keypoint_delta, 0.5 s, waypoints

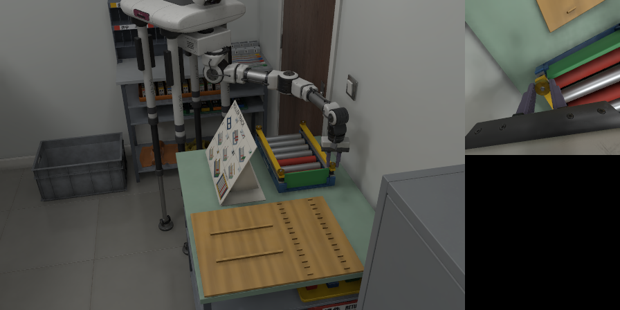R 401 1063 1574, 0 100 -1, -100 0 7, 27. Base. Camera 1169, -1 54 84, 100 2 0

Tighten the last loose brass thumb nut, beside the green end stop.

R499500501490500494512500505 B500500500
